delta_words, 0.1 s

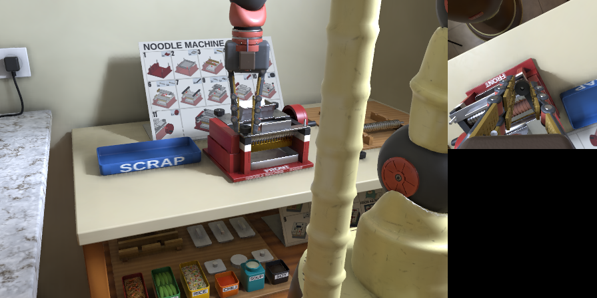R 50 298 873, 0 100 -1, -100 1 3, 26. Camera 432, 0 38 92, 100 0 0

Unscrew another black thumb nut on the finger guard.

R right 0 ccw 6 open 15
